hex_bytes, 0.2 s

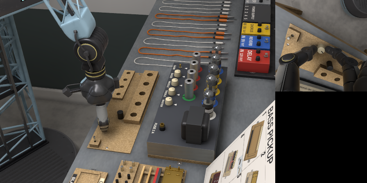R -166 851 1007, 0 100 0, -20 0 98, 18, tips 0 -21 176, 30 125 157, 0 20 178, -30 125 157. Camera 867, -4 59 80, 100 7 0

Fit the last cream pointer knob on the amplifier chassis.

7F68037C2800800800FB380082A7F08007C48368007BB7DE8007B7839
